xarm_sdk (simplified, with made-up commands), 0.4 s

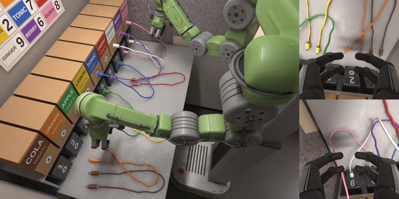R 467 -419 1002, 15 -3 -99, 20 98 0, 24, tips 18 -20 131, 18 20 131, -18 20 131, -18 -20 131. L 510 270 1006, 9 0 -100, -15 99 -1, 24, tips 18 20 130, 18 -20 131, -18 -20 131, -18 20 131. Base. Camera 221 503 1721, 19 -53 -83, -96 -27 -4
right.set_servo_cartesian([466.5, -419.0, 1002.2, -179.8, 8.7, 168.8])
right.set_gripper_position(165)
right.move_thumb(18.3, -20.0, 131.0)
right.move_index(18.4, 20.5, 130.9)
right.move_middle(-18.4, 20.4, 130.5)
right.move_ring(-18.4, -20.2, 130.7)
left.set_servo_cartesian([509.7, 270.0, 1006.0, -179.4, 5.2, -171.1])
left.set_gripper_position(163)
left.move_thumb(18.3, 20.2, 130.5)
left.move_index(18.4, -20.1, 130.6)
left.move_middle(-18.4, -20.0, 130.8)
left.move_ring(-18.4, 20.2, 130.7)
base.move(0.0, 0.0, 0.0)

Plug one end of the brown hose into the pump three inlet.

right.set_servo_cartesian([466.1, -419.1, 1002.4, -179.8, 8.8, 168.8])
right.set_gripper_position(166)
right.move_index(18.4, 20.4, 130.9)
right.move_middle(-18.4, 20.3, 130.6)
right.move_ring(-18.4, -20.4, 130.5)
left.set_servo_cartesian([481.6, 338.0, 940.5, -180.0, 6.5, -166.3])
left.set_gripper_position(166)
left.move_thumb(18.3, 20.0, 131.0)
left.move_index(18.4, -20.8, 130.7)
left.move_middle(-18.4, -20.2, 130.7)
left.move_ring(-18.4, 20.3, 130.8)
base.move(-0.2, 0.0, 0.0)
